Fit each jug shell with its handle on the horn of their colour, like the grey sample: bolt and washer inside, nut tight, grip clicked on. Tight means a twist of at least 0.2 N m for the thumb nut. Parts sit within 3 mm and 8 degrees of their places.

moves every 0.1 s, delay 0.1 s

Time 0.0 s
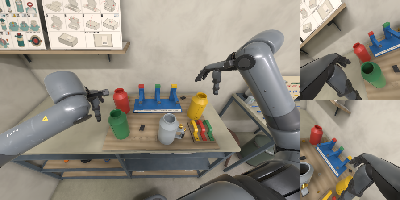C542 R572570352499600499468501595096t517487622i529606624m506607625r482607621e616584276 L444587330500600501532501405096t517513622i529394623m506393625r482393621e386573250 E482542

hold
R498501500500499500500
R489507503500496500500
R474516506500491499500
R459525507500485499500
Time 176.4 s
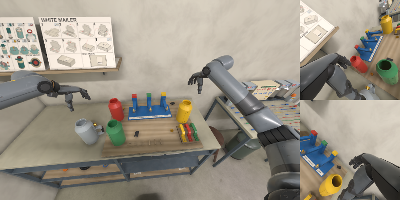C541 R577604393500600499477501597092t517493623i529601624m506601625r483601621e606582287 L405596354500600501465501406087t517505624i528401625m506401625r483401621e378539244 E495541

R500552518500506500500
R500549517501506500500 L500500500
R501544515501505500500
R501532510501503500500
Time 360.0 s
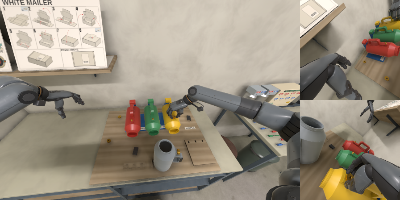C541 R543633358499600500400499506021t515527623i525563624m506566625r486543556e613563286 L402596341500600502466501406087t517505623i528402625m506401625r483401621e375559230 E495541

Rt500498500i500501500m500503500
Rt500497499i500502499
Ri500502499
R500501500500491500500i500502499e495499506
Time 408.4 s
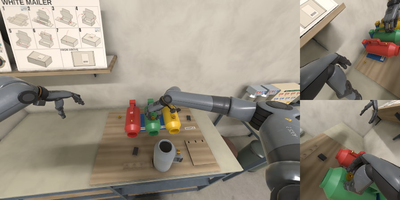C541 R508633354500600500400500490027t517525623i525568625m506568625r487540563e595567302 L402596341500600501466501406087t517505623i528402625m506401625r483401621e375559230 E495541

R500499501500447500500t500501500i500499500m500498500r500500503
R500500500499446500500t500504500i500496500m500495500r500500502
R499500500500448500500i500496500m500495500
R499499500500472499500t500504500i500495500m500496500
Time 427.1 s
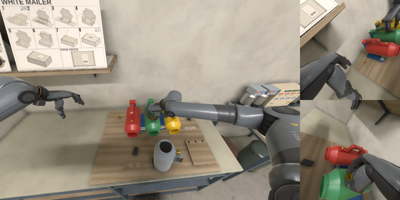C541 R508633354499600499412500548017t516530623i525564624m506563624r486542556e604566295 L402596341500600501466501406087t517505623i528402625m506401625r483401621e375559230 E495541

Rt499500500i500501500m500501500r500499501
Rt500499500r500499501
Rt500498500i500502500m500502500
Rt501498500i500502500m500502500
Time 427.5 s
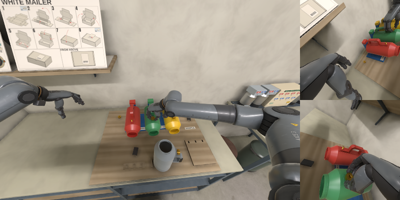C541 R507633354499600499412500548021t516528623i525566624m506566625r487542557e604566295 L402596341500600501466501406087t517505623i528402625m506401625r483401621e375559230 E495541

Rt500497500i500503500m500502500
Ri500501500m500502500
hold
R500500500501490499500
R501500501501475499500
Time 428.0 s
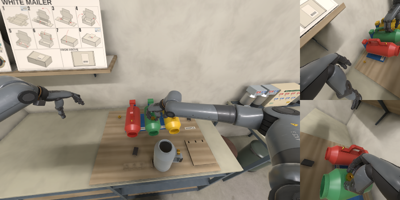C541 R507633354500600499412500547026t516525623i525568624m506568625r487542557e603565296 L402596341500600501466501406087t517505623i528402625m506401625r483401621e375559230 E495541

R501500501500464500500m500499500
R500499501500458500500m500500499r500500502
R499499501500454500500
R499499500499452500500t501500500i500501500m500501500r500499504
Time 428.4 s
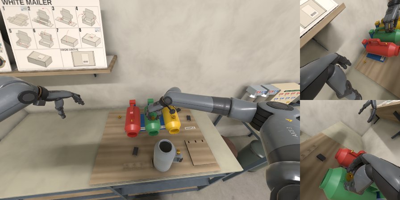C541 R508633354500600500400500494026t516525623i525567624m506568624r487542558e595566302 L402596341500600502466501406087t517505623i528402625m506401625r483401621e375559230 E495541

R499499500499450500500r500499505
R500499500500449500500r500499506e452504520
R500500500500450500500t500501500i500499500m500498500r500500506
R500500501500466500500t500504500i500496500m500495500
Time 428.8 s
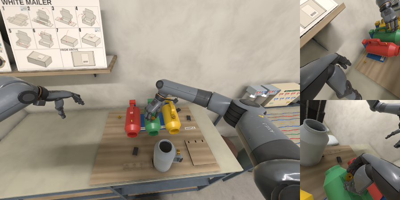C541 R507633354499600500430499429027t517525623i525568624m506569625r487540564e576568309 L402596341500600501466501406087t517505623i528402625m506401625r483401621e375559230 E495541

R501500501500486499500m500495500
R502500500t500499500i500496500m500495500
Ri500496500m500495500
Rt501506499i500498500m500498499r500500499
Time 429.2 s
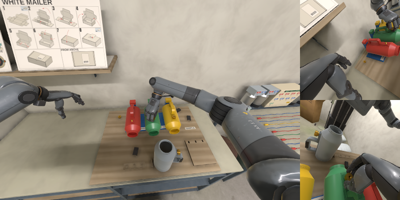C541 R507633354499600499447499415021t516526623i525564625m506564625r487541567e572568310 L402596341500600501466501406087t517505623i528402625m506401625r483401621e375559230 E495541

Rt503525492i499490496m500490495r500500497
Rt505538484i499483493m500484491
Rt505537484i499482493m500482491r500500497
Ri498481493m500481491r500500497
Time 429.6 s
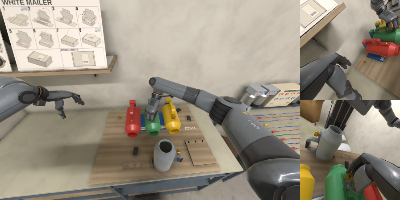C541 R508633354500600499447499415016t517530623i525563624m506562624r487541564e572568310 L402596341500600501466501406087t517505623i528402625m506401625r483401621e375559230 E495541

Rr500500497
Rt505534484i499483493m500482491r500500497
R500499499t504532486i499484494m500484492r500500497
Rt504529488i499486494m500485493
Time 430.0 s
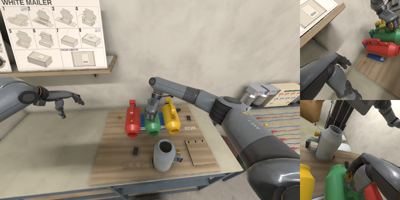C541 R508633354500600499447499415016t516530623i525562624m506562624r487541561e572568310 L402596341500600501466501406087t517505623i528402625m506401625r483401621e375559230 E495541

Rt504528489i499486495m500486493r500501497
Rt504526490i499487495m500487494
hold
R500499499500502500500t504527490r500501499
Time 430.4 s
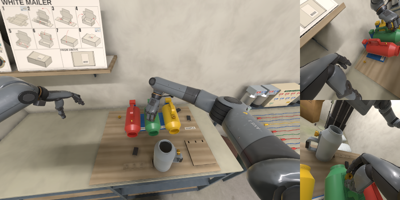C541 R507633354500600499447499416016t516530623i525562624m506562624r487542557e572568310 L402596341500600501466501406087t517505623i528402625m506401625r483401621e375559230 E495541

R500499499500509500500t503525491i499488496
R500499499500516500500t504528489i499486495m500486493r500501499e517497496
R501499499500518500500t504529489
R501499499500518500500t504527490i499487496m500487494
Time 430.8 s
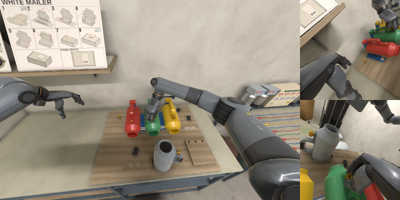C541 R507633354500600499434500425016t516530623i525562624m506562624r486543556e578568309 L402596341500600501466501406087t517505623i528402625m506401625r483401621e375559230 E495541

R500499499500518500500t504531488i499485495m500485493
R500499499500518501500t505534485i499483494m500482492
R500499499500518501500i499483493
R500499499501518500500t505527489i499487495m500486493
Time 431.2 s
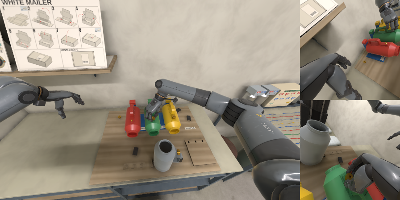C541 R508633354500600499416499445016t515530623i525562624m506563624r486543556e585568306 L402596341500600501466501406087t517505623i528402625m506401625r483401621e375559230 E495541

R500499499500518500500t505523492i499489496m500487494
R500499499500518500500t505525491e517493493
R500499499500518500500t505528489i499487495m500485493
R500499499500518500500t506532487i499485494m500484492
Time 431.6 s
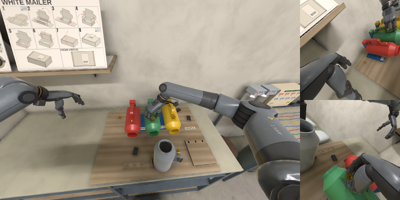C541 R507633354500600500405500469016t516530623i525562624m506563624r486543556e592566303 L402596341500600501466501406087t517505623i528402625m506401625r483401621e375559230 E495541

R500499499500518500500t506533486i499484494m500483492
R501499499501519500500
R501499500501519500500
R500499500500515500500
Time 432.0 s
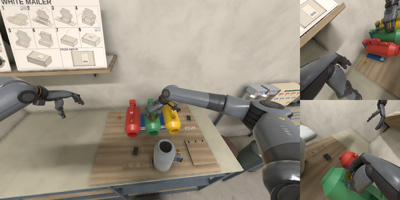C541 R508633354500600500400500497016t515530623i525562624m506563624r486543556e598564300 L402596341500600501466501406087t517505623i528402625m506401625r483401621e375559230 E495541

R500499499500508500500
hold
hold
hold
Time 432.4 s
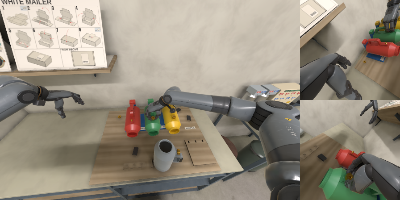C541 R507633354500600500400500507016t515530623i525562624m506563625r486543556e599564299 L402596341500600501466501406087t517505623i528402625m506401625r483401621e375559230 E495541

Rt504520494i499491497m500489496
Rt501504499i500498499m500498499
R501499500t500499500i500501500m500501500
Rt500499500i500501500m500501500
Rt500499500i500502500m500501500
Rt500498500i500502500m500502500
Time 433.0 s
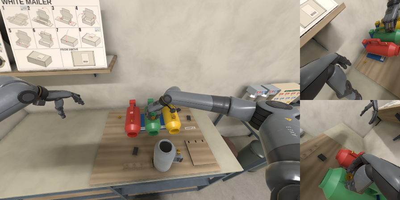C541 R508633354500600500400500507021t515527623i525565624m506565625r486543556e599564300 L402596341500600501466501406087t517505623i528402625m506401625r483401621e375559230 E495541

Rt500496500i500504500m500504500
Rm500504499
Rt501498500i500502500m500502499r500499502
Rr500499505
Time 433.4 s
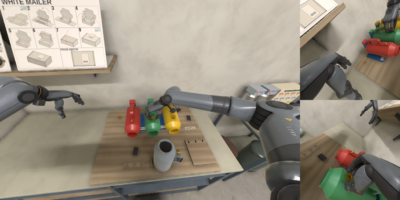C541 R508633354500600500400500507028t515524623i525568624m506569624r486543557e599564300 L402596341500600501466501406087t517505623i528402625m506401625r483401621e375559230 E495541

R500500500500493500500t502501500r500497506
R500500500500474500500r500498506
R500500500500459500500r500499505
R499500501500452500500r500500504e461506520
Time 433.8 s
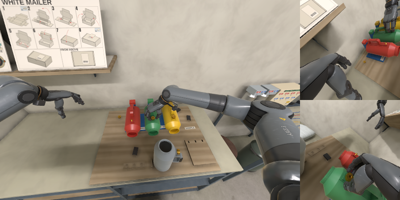C541 R508633354500600500403500474027t517525623i525568624m506569624r487540564e593566303 L402595341500600502466501406087t517505623i528402625m506401625r483401621e375559230 E495541

R499500501500451499500
R499499500499451499500i500501500
R500499499499458499500t500503500i500497500m500496500
R500498500499477500500t500504500i500496500
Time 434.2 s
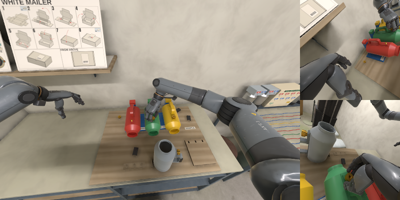C541 R508633354500600500442500419026t517525623i525568624m506568624r487540566e574568310 L402596341500600501466501406087t517505623i528402625m506401625r483401621e375559230 E495541

R501499500500493500500m500496500
Rt500499500i500496500m500496500
Rt500498500i500496500m500496500
Rt501505499i500498499m500499499
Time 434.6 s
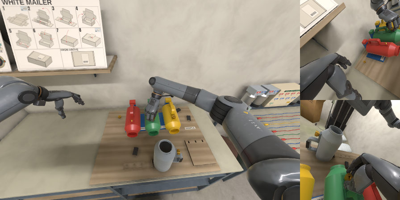C541 R507633354499600500447499415021t517526623i525564625m506564624r487540566e572568311 L402596341500600501466501406087t517505623i528402625m506401625r483401621e375559230 E495541

Rt503527491i499489496m500489495r500500498
Rt506544479i498480491m500481490r500500497
R501500500t508549471i498475488m500476487
Rt508547472r500500497
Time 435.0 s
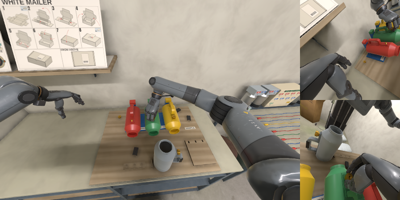C541 R508633354500600500447500415016t516531622i525563624m506563624r487540564e572568310 L402596341500600501466501406087t517505623i528402625m506401625r483401621e375559230 E495541

Rt509547472i498473488m500474486r500500497
R500499499500506500500t509546473i498474489m500475487
R500500499500513500500t508544475i498476489m500476487r500500497e514498497
R500500499500518500500t508541479i498478491m500479489
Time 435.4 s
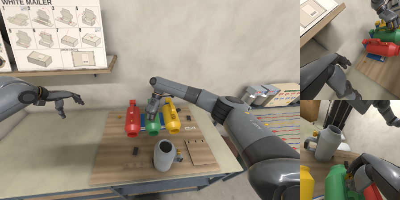C541 R508633354500600500440500420015t514531623i525562624m506563624r487540561e575567310 L402596341500600501466501406087t517505623i528402625m506401625r483401621e375559230 E495541

R500500499500519500500t508537483i498481493m500482492r500501497
R500500500500518500500t509533486i499484494m500483492
R500500500500518500500t508531487i499485494
R500500500500518500500t508528489i499486495m500484493r500501499
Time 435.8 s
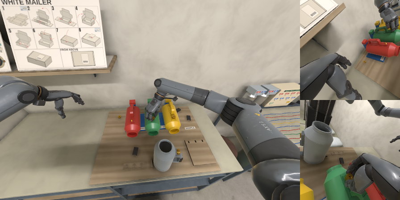C541 R508633354500600500420500440016t514530623i525562624m506563624r487541558e583567308 L402596341500600501466501406087t517505623i528402625m506401625r483401621e375559230 E495541

R500500500500518501500t507527490i499487495m500486494
R500500500500519501500r500501499e518494493
R500500500500519500500t508528490r500501499
R500500500500518500500t508529489i499486495m500485493
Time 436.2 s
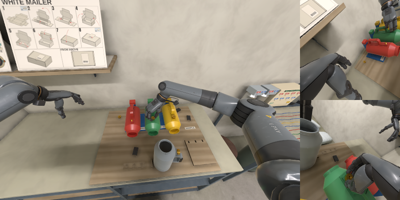C541 R507632354500600500407500463017t514529623i525561624m506563624r486542557e590566305 L402596341500600501466501406087t517505623i528402625m506401625r483401621e375559230 E495541

R500500500500518500500t509532487m500484492
R500500501501519500500t506532486i499487495m500483492
R501500502501519500500t505533485m500481491
R501500502500519500500t506534485i499487495
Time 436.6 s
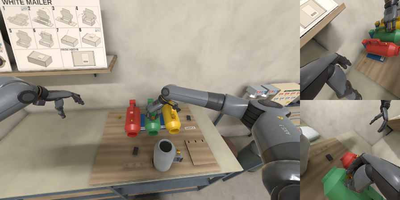C541 R508633354500600500401500489015t516530623i525560624m506565624r486543556e596564302 L402595341500600502466502406087t517505623i528402625m506401625r483401621e375559230 E495541

R500500503500518500500m500479490
R501500504501512500500t502531486
Rt500531486i499489496m500477489
Rt497519491i499492497m500483493
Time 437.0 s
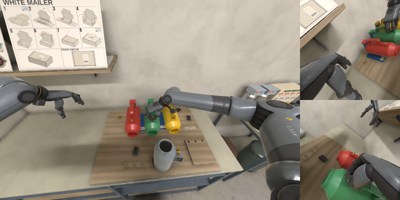C541 R507632354500600500400500507000t524547618i524555622m506553620r486543556e600563300 L402595341500600502466502406087t517505623i528402625m506401625r483401621e375559231 E495541

R503502505500501499500t497512495i499491497m500494499
Rt496483506i500504501m500516508r500498507
Ri500503501m500518508
R501500499m500515507r500499506
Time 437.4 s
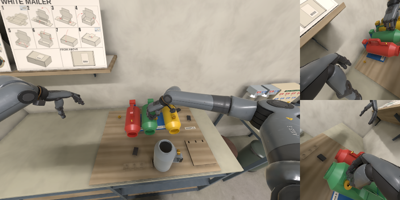C541 R507632354500600500400500508000t519546619i525560624m506557623r487541561e599563300 L402596341500600501466501406087t517505623i528402625m506401625r483401621e375559230 E495541

Rt497484505m500506502r500499505
Rt497484505m500499500
R501501501500500500500t498485504m500498499
Rt497485504
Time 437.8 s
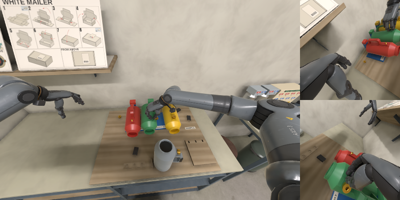C541 R507631354500600500400500508005t518538622i524558624m506561625r487540566e599562300 L402596341500600502466502406087t517505623i528402625m506401625r483401621e375559230 E495541

Rt497485503i500504501m500499500
Rt497486503i500505502
Rt497486502i501506502
Rt497486502i501507502
Rt497486502i501508502
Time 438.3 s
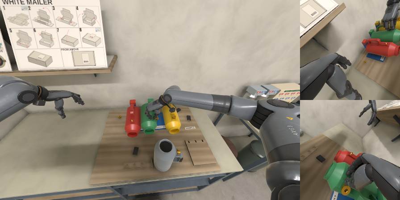C541 R507631354499600501400499508007t518535623i524557624m506560625r487540566e599562300 L402596341500600502466502406087t517505623i528402625m506401625r483401621e376559230 E495541

R502504501t497485502i501509502
R500504501499499500500i501509502
R499504501i501509502
R498504501t497486502i501508502
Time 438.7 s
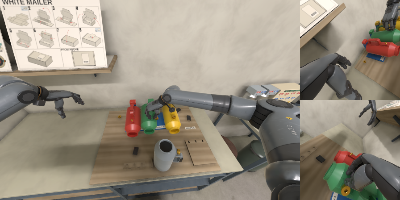C541 R506631354499600500400499507010t517533624i525560624m506560625r487540566e598563301 L402596341500600502466502406087t517505623i528402625m506401625r483401621e375559230 E495541

R498505501
R498505501t497490501
R498506500500499500500t497492501i500501501
R498506500t497495500i500499500
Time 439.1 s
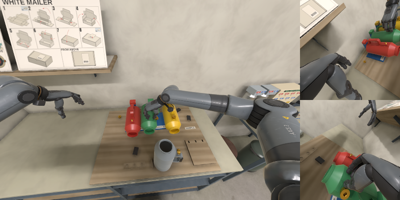C541 R504631354499600500400499507020t516527625i525566626m506560625r487540566e597563302 L402596341500600502466502406087t517505623i528402625m506401625r483401621e375559231 E495541

R497506501t498497500i500498500
R497506501t498499500i500496499
R497506500t499501500i500496499
R496506501t499503500
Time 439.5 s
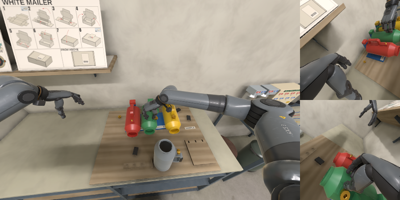C541 R502631354499600500400499506020t516526625i525563626m506560625r487540566e596564302 L402595341500600502466502406087t517505623i528402625m506401625r483401621e375559231 E495541

R496506501t499503500i500498499 L500501501
R497504501t499502500
R498502501t499501500
Rt500501499 L501499501
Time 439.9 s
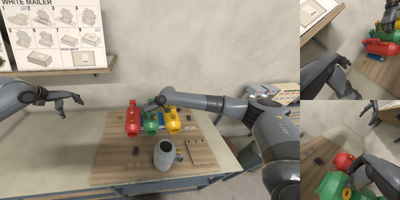C541 R500632354499600500400499506013t516531624i525561624m506560625r487540566e594564302 L402596340500600501466501406087t517505623i528402625m506401625r483401621e375559230 E495541

Rt500501499
hold
hold
Rt501500500
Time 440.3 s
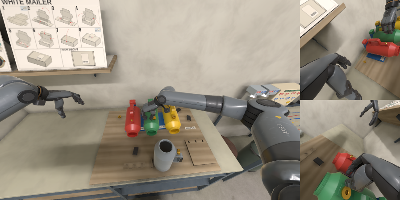C541 R500632354499600500400499506011t516533623i525561624m506560625r487540566e594565303 L402596341500600501466501406087t517505623i528402625m506401625r483401621e375559230 E495541

hold
hold
R500501500
hold
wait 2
